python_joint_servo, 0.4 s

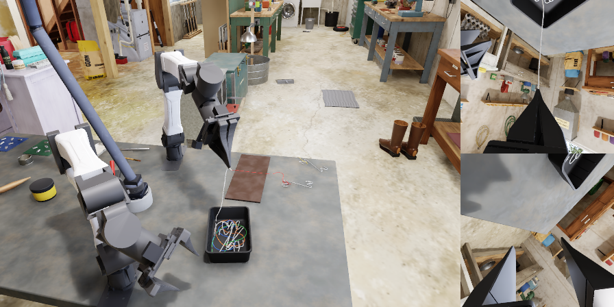R joints -51 -51 146 47 55 5, 240 -359 917, 76 -2 -65, 45 74 51, 75. L joints 60 16 73 35 92 4, 320 -143 1048, 45 -70 -56, 83 56 -4, 0. Camera 381 -802 1459, -7 86 -50, 100 6 -3
right.servo_j([-0.883, -0.883, 2.541, 0.825, 0.954, 0.082])
right.gripper.move(0.075)
left.servo_j([1.046, 0.281, 1.273, 0.616, 1.608, 0.073])
left.gripper.move(0.000)

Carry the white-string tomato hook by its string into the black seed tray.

left.servo_j([1.033, 0.297, 1.485, 0.491, 1.584, 0.067])
